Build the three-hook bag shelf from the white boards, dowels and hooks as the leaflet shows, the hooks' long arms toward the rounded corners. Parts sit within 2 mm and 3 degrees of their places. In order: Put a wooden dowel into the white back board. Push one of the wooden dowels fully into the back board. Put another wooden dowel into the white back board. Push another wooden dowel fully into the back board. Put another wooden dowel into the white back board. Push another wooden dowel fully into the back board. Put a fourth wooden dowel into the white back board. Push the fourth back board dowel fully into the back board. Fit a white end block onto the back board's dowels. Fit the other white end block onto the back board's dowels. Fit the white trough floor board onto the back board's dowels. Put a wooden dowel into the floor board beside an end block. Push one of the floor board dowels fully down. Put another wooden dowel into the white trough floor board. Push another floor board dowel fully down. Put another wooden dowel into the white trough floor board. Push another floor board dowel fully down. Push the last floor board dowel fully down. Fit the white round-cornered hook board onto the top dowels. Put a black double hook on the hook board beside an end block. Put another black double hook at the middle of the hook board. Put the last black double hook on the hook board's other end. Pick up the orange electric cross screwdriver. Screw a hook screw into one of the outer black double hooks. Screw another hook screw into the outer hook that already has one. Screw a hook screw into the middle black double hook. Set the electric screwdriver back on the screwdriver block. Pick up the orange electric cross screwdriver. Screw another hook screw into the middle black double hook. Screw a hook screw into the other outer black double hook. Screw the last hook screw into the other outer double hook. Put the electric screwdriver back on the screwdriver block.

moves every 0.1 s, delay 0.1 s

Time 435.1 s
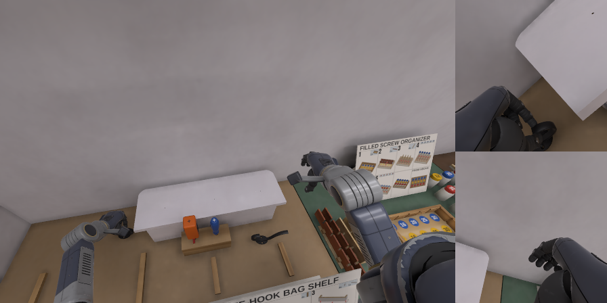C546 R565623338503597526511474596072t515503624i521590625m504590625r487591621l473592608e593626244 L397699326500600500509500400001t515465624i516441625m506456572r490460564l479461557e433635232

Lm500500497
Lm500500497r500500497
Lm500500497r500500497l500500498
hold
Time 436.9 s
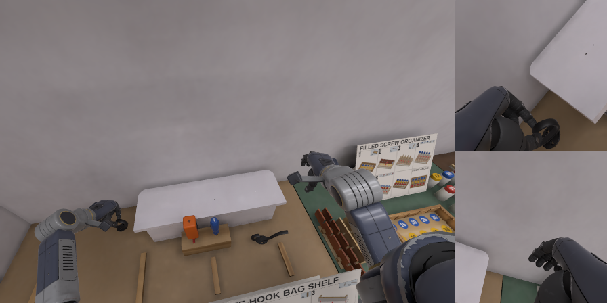C546 R565623338503597526511474596072t515503624i521590625m504590625r487591621l473592608e593626244 L397677326499600500487500401001t515464624i516441625m507455563r490457556l478458551e430634233

L500459499500518499500
L502461500500519500500
L505465500500518500500
L509470501499518499500
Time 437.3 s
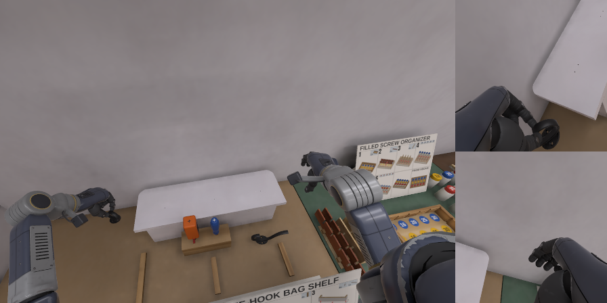C546 R565623338503597526511474596072t515503624i521590625m504590625r487591621l473592608e593626244 L398660326499600501460500408001t515464624i516441625m507455563r490457556l478458551e420630237

L514472501499518499500
L521477502500518500500
L529484504500518500500
L534491505500518499500
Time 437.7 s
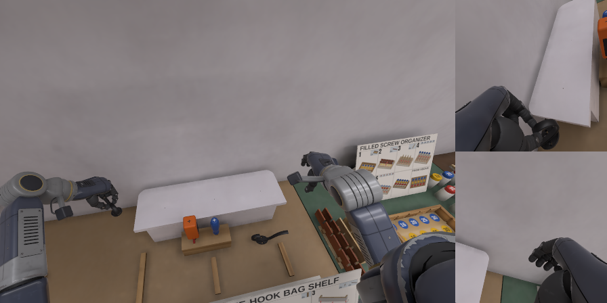C546 R565623338503597526511474596072t515503624i521590625m504590625r487591621l473592608e593626244 L406649327500600500437500422001t515464624i516441625m507455563r490457556l478458551e413625242

L535495505500518500500
L537499505500517500500
L538499506500516499500
L538502506500516500500
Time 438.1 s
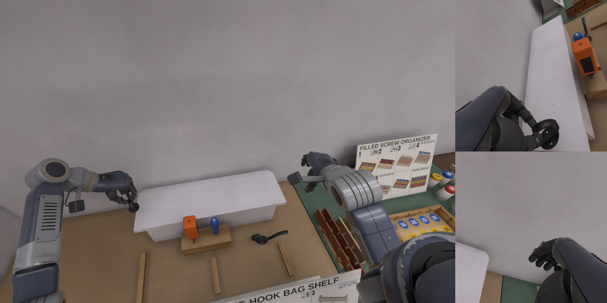C546 R565623338503597526511474596072t515503624i521590625m504590625r487591621l473592608e593626244 L421648330500600500419500442001t515464624i516441625m507455563r490457556l478458551e413624248

L537507505500516500500e502496513
L536513505500516499500
L534517505501517499500
L529517503501516500500
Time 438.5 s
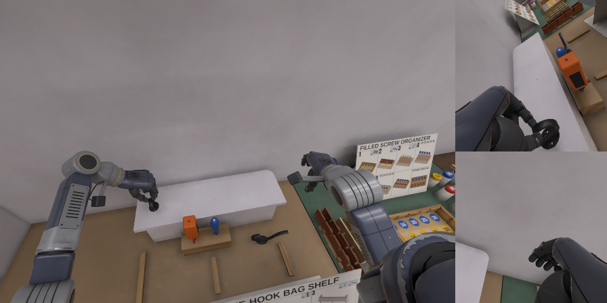C546 R565623338503597526512474596072t515503624i521590625m504590625r487591621l473592608e593626244 L437652333500600499407500464001t515464624i516441625m507455563r490457556l478458551e415622254

L523514502500513500500
L515509501500508500500
L506504500
hold
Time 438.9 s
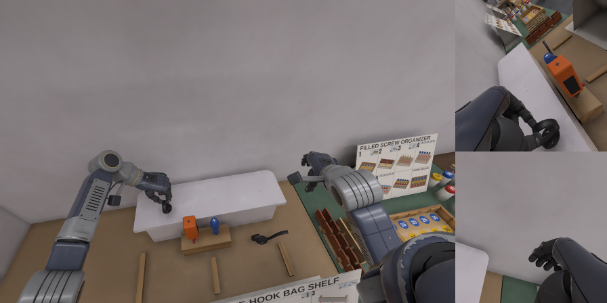C546 R565623338503597526512474596072t515503624i521590625m504590625r487591621l473592608e593626243 L446657334500600499402500480001t515464624i516441625m507455563r490457556l478458551e417621258

hold
hold
hold
hold
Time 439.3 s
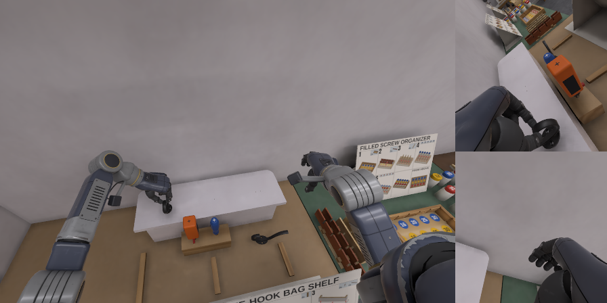C546 R565623338503597526511474596072t515503624i521590625m504590625r487591621l473592608e593626244 L446657335500600500402500479001t515464624i516441625m507455563r490457556l478458551e417621258

L499498499
hold
hold
hold
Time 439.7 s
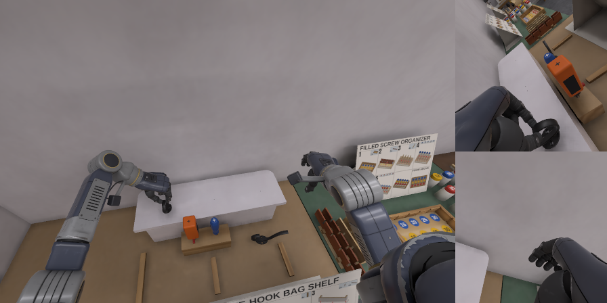C546 R565623338503597526512474596072t515503624i521590625m504590625r487591621l473592608e593626244 L446657335500600500402500479001t515464624i516441625m507455563r490457556l478458551e417621258

L493501502501501500500
L485503506
L482504508500501500500
L484504507
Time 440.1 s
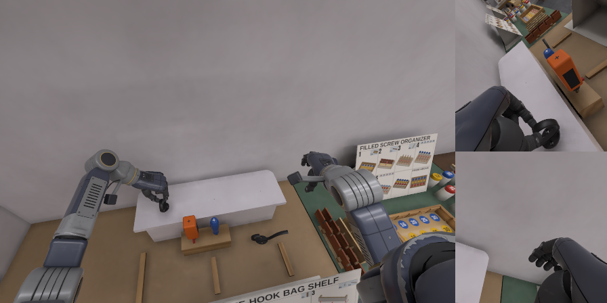C546 R565623338503597526512474596072t515503624i521590625m504590625r487591621l473592608e593626244 L441658337500600500402500480001t515464624i516441625m507455563r490457556l478458551e416620260

L489505504500501500500
L496506500
L500504497
L501503494
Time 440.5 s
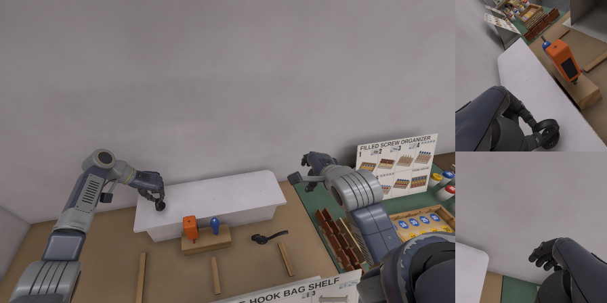C546 R565623337503597526511474596072t515503624i521590625m504590625r487591621l473592608e593626243 L438661338500600500402500482001t515464624i516441625m507455563r490457556l478458551e415617262

L501503493
L501503493
L501504493
L501504493
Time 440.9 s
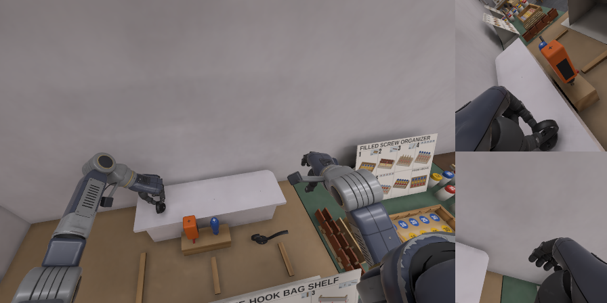C546 R565623338503597526511474596072t515503624i521590625m504590625r487591621l473592608e593626244 L438662336500600500402500482001t515464624i516441625m507455563r490457556l478458551e416619260

L501504493
L501504494
L501503496
hold
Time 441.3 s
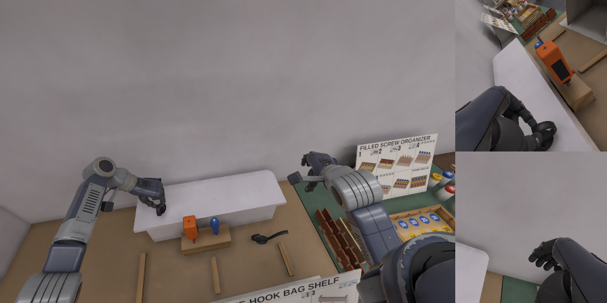C546 R565623338503597526512474596072t515503624i521590625m504590625r487591621l473592608e593626244 L439664334500600500402500481001t515464624i516441625m507455563r490457556l478458551e416621257

hold
Lt501489497i502511497
Lt500496499i500504499
Lt500501500i500499500
Lt500502500i500498500
Lt500503500i499497500
Lt500504500i499496500
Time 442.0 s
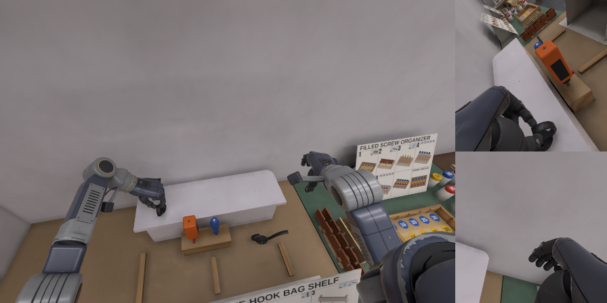C546 R565623338503597526512474596072t515503624i521590625m504590625r487591621l473592608e593626244 L439665334500600500402500482004t515467625i516440626m507455563r490457556l478458551e417621257

Lt500506500i499494500m500501505r500502504l500502504
Lm500501504r500501504l500501503
Li500497500m500501507r500502507l501502506
Lm499500504l501501503
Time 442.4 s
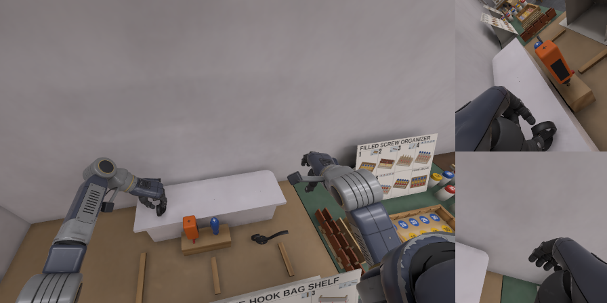C546 R565623338503597526511474596072t515503624i521590625m504590625r487591621l473592608e593626244 L439665334500600500402500482012t515472625i515434626m507456566r490459559l478460553e417621257

Lm499499504r500500504l500500502
Lm500500502r500500502l500500502
Lm500500502r500500502l501501502
Lm500500502l501501503
Lm500500502r500500502
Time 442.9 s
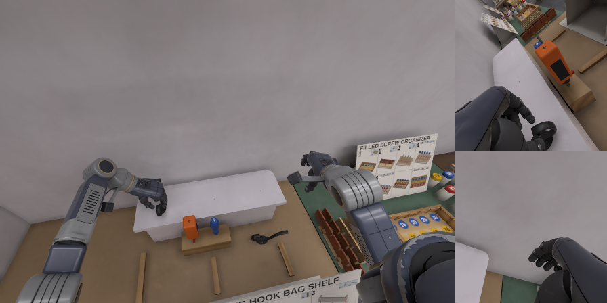C546 R565623338503597526511474596072t515503624i521590625m504590625r487591621l473592608e593626244 L439665334500600500402500482014t515473625i515433626m506456571r490459565l479461558e417621257

Lm500500502
hold
L500497498m500500501
L500488498
L499479497500499500500
L495478489500494500500
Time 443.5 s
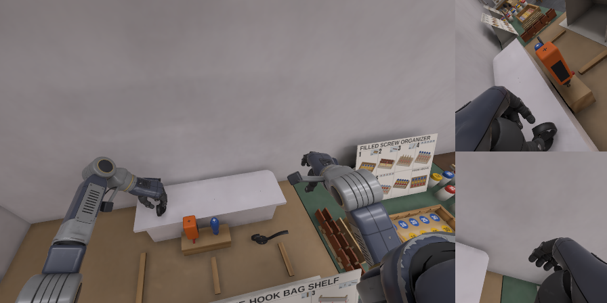C546 R565623338503597526511474596072t515503624i521590625m504590625r487591621l473592608e593626244 L439663333500600500402500481014t515473625i515433626m506456574r490459566l479461560e416621257

L492483481500488500500t500501500i500499500
L490488474500485500500e502514470
L488490471500484500500
L487491471500483500500
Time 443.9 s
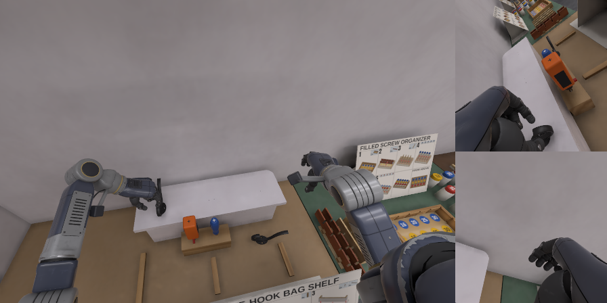C546 R565623337503597526511474596072t515503624i521590625m504590625r487591621l473592608e593626243 L436655327500600500406500467014t515474625i515432626m506456574r490459566l479461560e416625248

L488491471499483500500
L488491471499483500500
L488491471500483500500
L488491472500483500500
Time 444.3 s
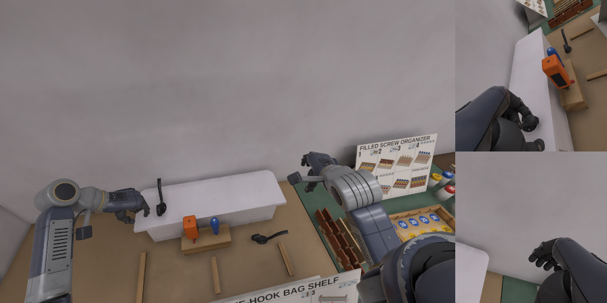C546 R565623338503597526511474596072t515503624i521590625m504590625r487591621l473592608e593626244 L430651314500600500418500443015t515474625i515432626m506456574r490459566l479461560e423632236

L489492472499484500500
L491493477499487500500
L493495484499491500500
L496498492500495500500
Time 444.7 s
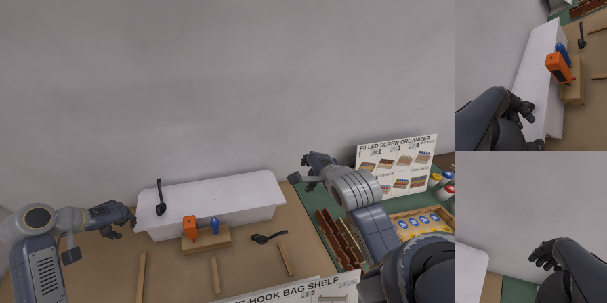C546 R565623338503597526512474596072t515503624i521590625m504590625r487591621l473592608e593626244 L426648303500600500433501425015t515474625i515432626m506456574r490459566l479461560e433636227

hold
L500500499
hold
hold
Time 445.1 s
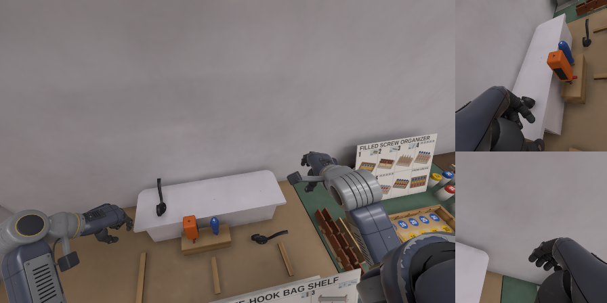C546 R565623338503597526512474596072t515503624i521590625m504590625r487591621l473592608e593626244 L425647301500600500437501422015t515474625i515432626m506456574r490459566l479461560e435636226

B494495500
B484486500
B473476499
L507496494500500501500 B465468499
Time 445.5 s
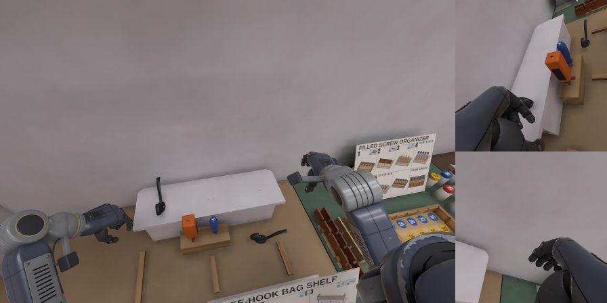C546 R566623337504597525511474596072t515503624i521590625m504590625r487591621l473592608e596626242 L426648300501600500437501423015t515474625i515432626m506456574r490459566l479461560e438636224

B459463499
B457461499
B458462498
B463467499
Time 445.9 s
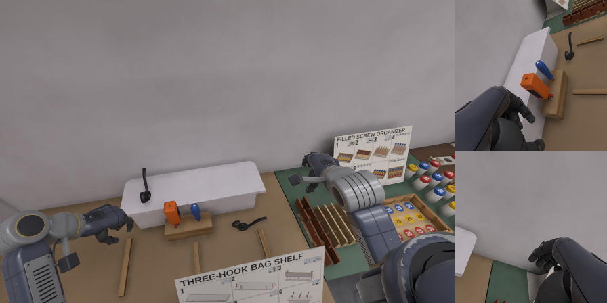C546 R565623337503596526512474596072t515503624i521590625m504590625r487591621l473592608e592626244 L425647301500600500437500423015t515474625i515432626m506456574r490459566l479461560e435636227

B471474499
B481483500
B492493500
hold
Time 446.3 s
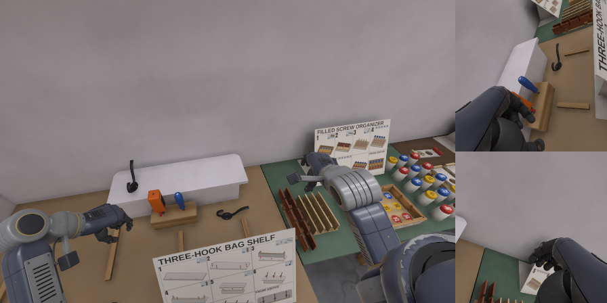C545 R564623338503596526512474596072t515503624i521590625m504590625r487591621l473592608e591626246 L424647302500600500437500423015t515474625i515432626m506456574r490459566l479461560e433636228

hold
hold
hold
hold
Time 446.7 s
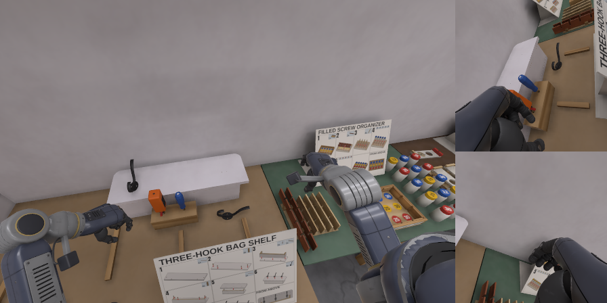C546 R565623338503597526511474596072t515503624i521590625m504590625r487591621l473592608e594626243 L425648301500600500437500423015t515474625i515432626m506456574r490459566l479461560e436636226

hold
hold
hold
hold
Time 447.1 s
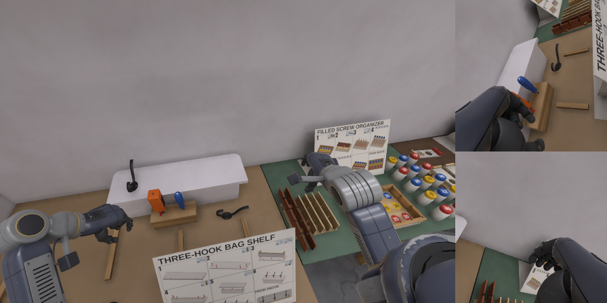C546 R565623338503597526512474596072t515503624i521590625m504590625r487591621l473592608e592626244 L425647301500600500437500423015t515474625i515432626m506456574r490459566l479461560e435636227

L497507493500497500500
L495516485500493500500
L493524478500488500500
L491530474500485500500
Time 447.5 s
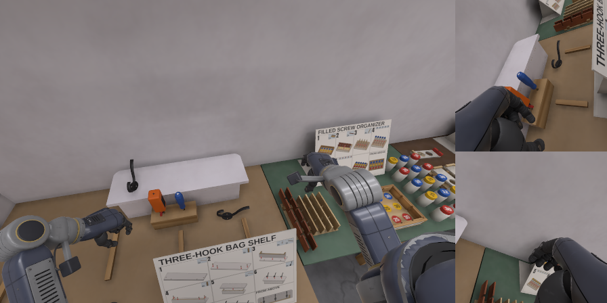C546 R565623338503597526511474596072t515503624i521590625m504590625r487591621l473592608e593626243 L424651298500600500441500420015t515474625i515432626m506456574r490459566l479461560e441637224

L489535471500484500500
L488537471500484501500
L488537471500484501500
L488537470500483500500
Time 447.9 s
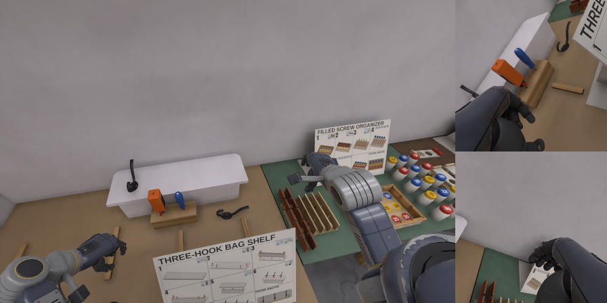C546 R565623338503597526512474596072t515503624i521590625m504590625r487591621l473592608e593626244 L419665287501600500461500408015t515474625i515432626m506456574r490459566l479461560e463637221

L488537470500483500500
L488536470499484501500
L489533472499485501500
L491528476500487500500e514495510
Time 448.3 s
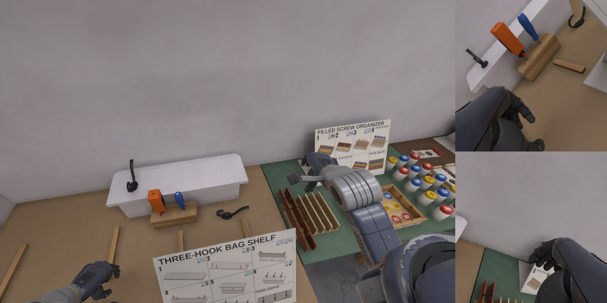C546 R565623338503597526512474596072t515503624i521590625m504590625r487591621l473592608e593626244 L414682274501600500486500401015t515474625i515432626m506456574r490459566l479461560e477633222

L493520483500490500500
L496513490500494501500
L498506495
L499501497500499500500
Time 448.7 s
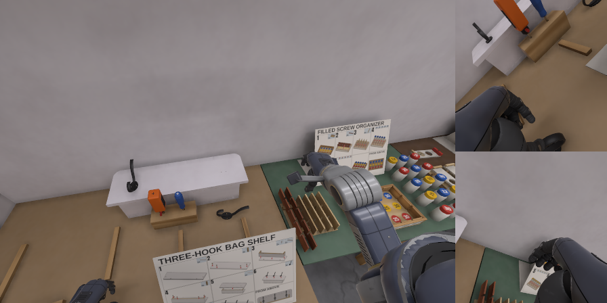C546 R565623338503597526512474596072t515503624i521590625m504590625r487591621l473592608e593626244 L411691267500600500501500400015t515474625i515432626m506456574r490459566l479461560e481631225

hold
hold
L499507495
L499514491500499500500t500499500i500501500
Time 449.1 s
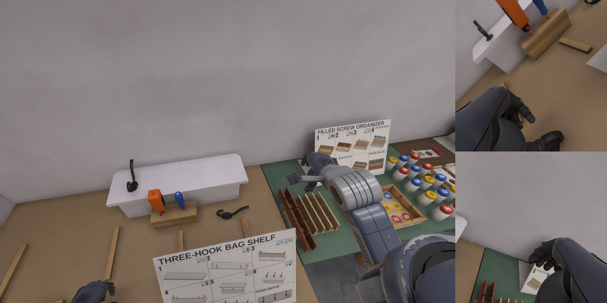C546 R565623338503597526512474596072t515503624i521590625m504590625r487591621l473592608e593626244 L411692266500600500502500400015t515474625i515432626m506456574r490459566l479461560e481631225

L499515493t500494499i500506499r500500499l500500499
L499513497t500497500i500503500l500499500
L499508499t500494499i500506499
L500503499t500501500i500499500r500501500
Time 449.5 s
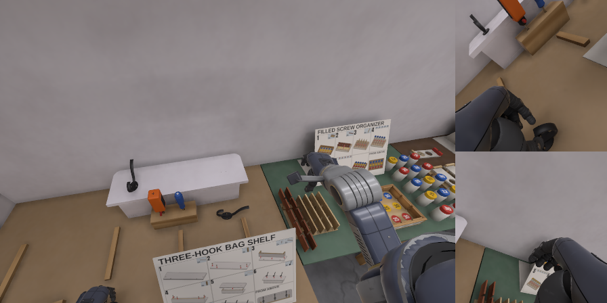C546 R565623338503597526512474596072t515503624i521590625m504590625r487591621l473592608e593626244 L411698264500600500503500400009t515471624i515436625m506456574r490459566l479461559e481631225

Lt500501500
Ll500501500
Lt500497500i500503500
Lt500496500
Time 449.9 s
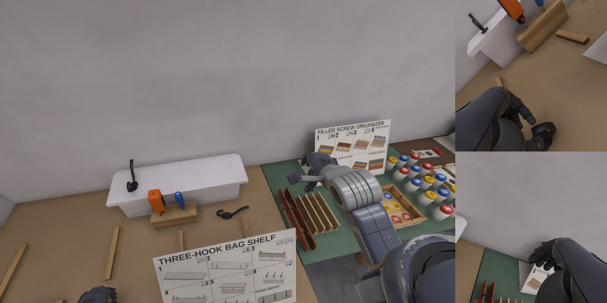C546 R565623338503597526512474596072t515503624i521590625m504590625r487591621l473592608e593626244 L411699264500600500503500400010t515471624i515435625m506456574r490460566l479461560e480632225

Lt500495500i500504500
Lt500496500i500504500
Lt500496500i500504500
Lt500501500i501505500
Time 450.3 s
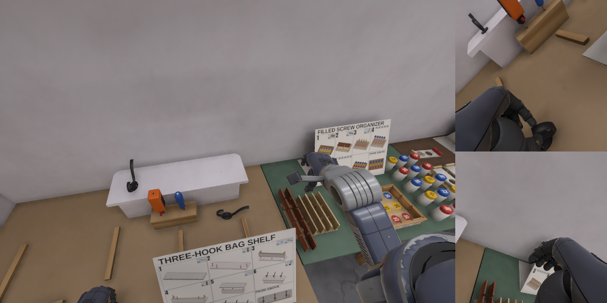C546 R565623338503597526512474596072t515503624i521590625m504590625r487591621l473592608e593626244 L411699264500600500503500400004t515466624i516439625m506456574r490460566l478461560e480632225

Lt500496499i500504499
Lt501491497i502509497m500500497r500499498l501499498
Lt502484495i502512495r500500497
Lm500500497l501499497
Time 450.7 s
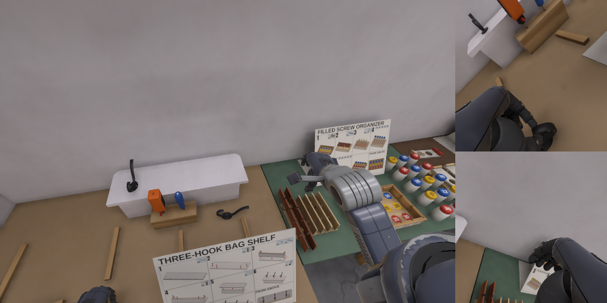C546 R565623338503597526512474596072t515503624i521590625m504590625r487591621l473592608e593626244 L411699264500600500503500400002t515466624i516442625m506456573r490460565l479461559e480631225

Lt501485495i502513495m500500497r500500497
Lm500500497r500500497l500500498
Lm500500497r500500497l500500498
Lm500500497r500500497l500500498
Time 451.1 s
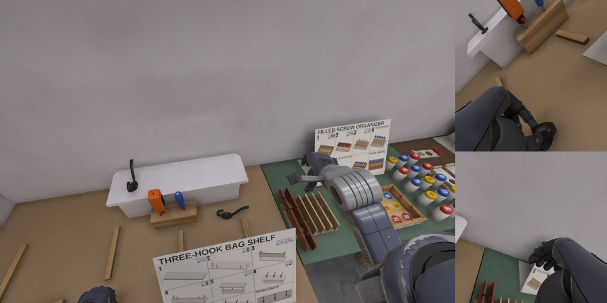C546 R565623338503597526512474596072t515503624i521590625m504590625r487591621l473592608e593626244 L411699264500600500503500400001t515465624i516442625m507456569r490460562l479460556e480632225

hold
Lm500500497r500499497l500499498
hold
Lm500500497l500499498
hold
L500498499m500499498r500499499l500499498
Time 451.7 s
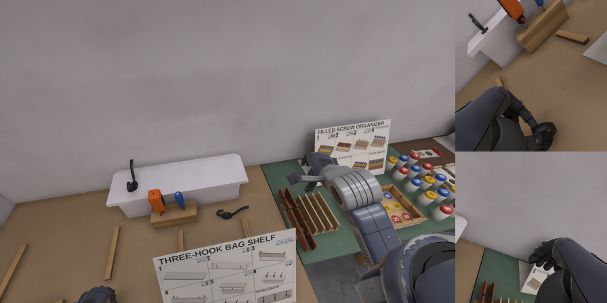C546 R565623338503597526512474596072t515503624i521590625m504590625r487591621l473592608e593626244 L411699264500600500503500400001t515465624i516442625m507456565r490459557l478459553e480632225

L500490499
L500482499
L501476503t502486495r499499499
L502473509501499500500
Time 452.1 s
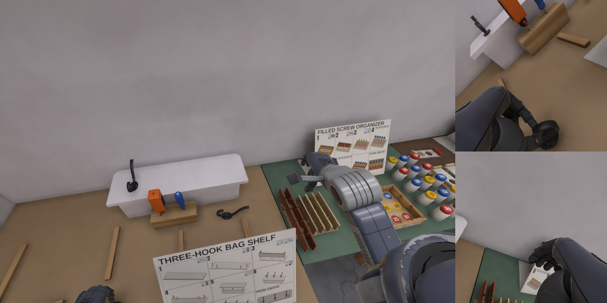C546 R565623338503597526512474596072t515503624i521590625m504590625r487591621l473592608e593626244 L411695264500600500503500400001t515465624i516442625m507455563r490458556l478458551e481631225

L505467519502498500500e507496500
L507462528503498501500e507496499
L508460532504498501500t501493498r500499500e503498497
L509459532504498500500t499504502i499496502m499502512r500502510l501503509
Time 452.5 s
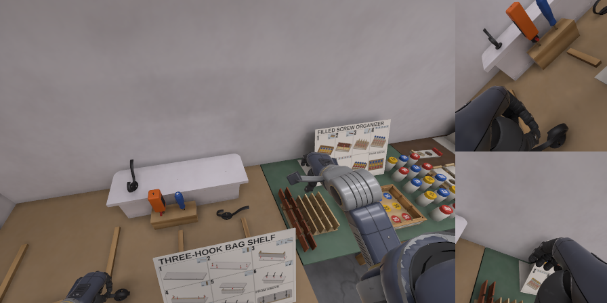C546 R565624338503597526511474596072t515503624i521590625m504590625r487591621l473592608e593626244 L413681273499600503505503400000t516459622i517448623m507455563r490458556l478458551e484630225

L509458532504497500500t499502502i499498502
L508458532505497500500t500501502
L507458532505498500500t500498501i500502501r500500503
L508459532504498500500t500496500i500504500
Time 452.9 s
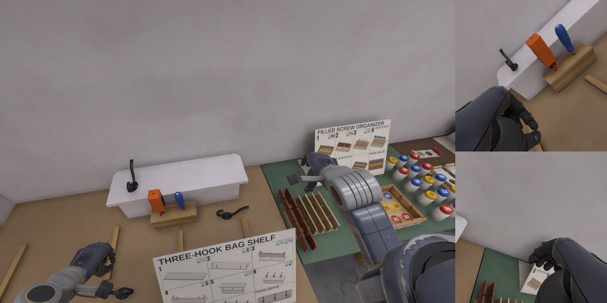C546 R565624338503597526512474596072t515503624i521590625m504590625r487591621l473592608e593626244 L416662287498600508509509401000t515461624i516445625m506457574r490460565l479461559e481631222

L505470523503498500500t500497499
L502487509t501491497i502510497m501500498r500500498l500499498
Lt501489497i502510496m501500497r500500497l501500497
Lt501495499i501505498m500500497l501500497
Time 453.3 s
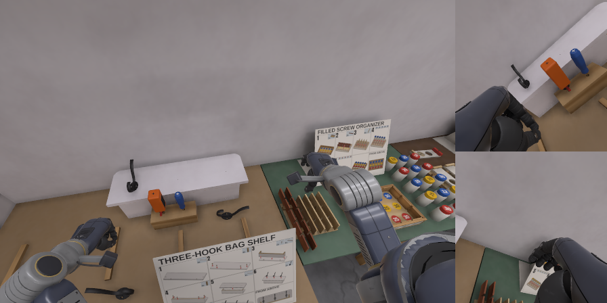C546 R565624338503597526512474596072t515503624i521590625m504590625r487591621l473592608e593626244 L419650298498599512511512401000t515459624i516448626m506457574r490460566l479461559e472634220

L499503497500500500500t500497499i500503499l501500499
L498512493499501500500t500505500i499496500m500500501r500500501l500500501
L498522488498502500500t500513500i499488500m500500502r500500502l500500502
L497531484497502500500t500516500i498484500m500500503
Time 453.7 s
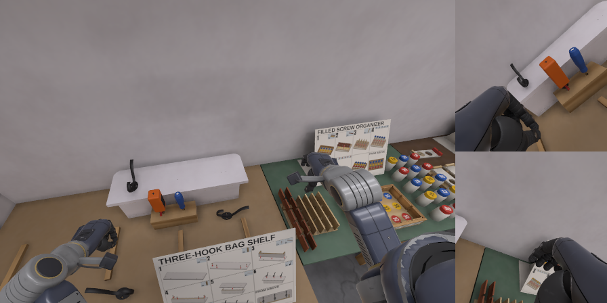C546 R565624338503597526512474596072t515503624i521590625m504590625r487591621l473592608e593626244 L418652296498599511511512401000t515459624i516447626m506457572r490460563l479461557e474634220

L496538480497502500500t500512500i499487500r500500502l500500502
L496541478497502499500
L496542478496503499500e511495504
L496542478496503500500e507497505
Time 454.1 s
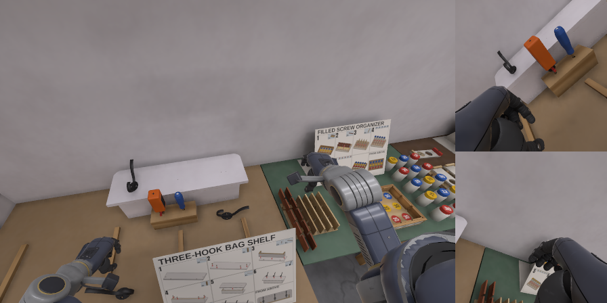C546 R565624338503597526512474596072t515503624i521590625m504590625r487591621l473592608e593626244 L417668288499600507508507401015t515474624i515432626m506457575r490460566l479461560e481631220

L496540479497502500500e504499503
L496536481497502500500e500500502
L497529484497502500500e498500502
L498520489
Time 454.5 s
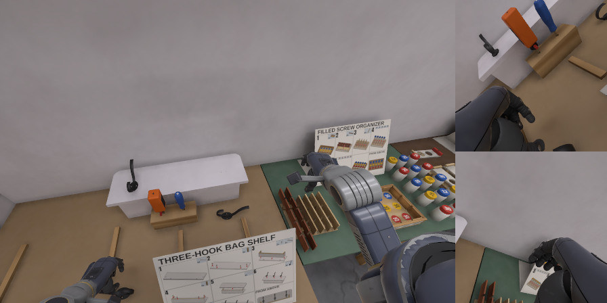C546 R565624338503597526512474596072t515503624i521590625m504590625r487591621l473592608e593626244 L416686280500600502504502400015t515475624i515432626m506457575r490460566l479461560e483630222

L499512493499501500500
L499505496
hold
hold
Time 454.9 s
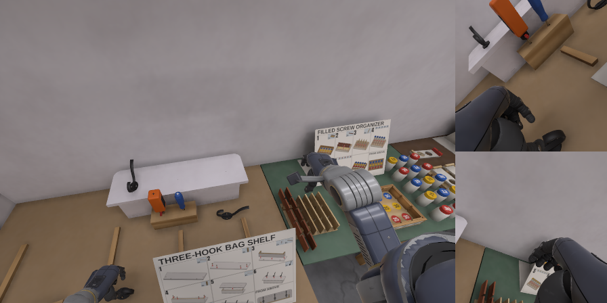C546 R565624338503597526511474596072t515503624i521590625m504590625r487591621l473592608e593626244 L415692277500600500502500400015t515475624i515432626m506457575r490460566l479461560e482631222

L501506495500499500500
L502514491500498500500t500497500i500503500
L502516493t500495499i500504499m500500499r500500499l500500499
L500513497t500497500i500503500m500500499r500499500l501500500
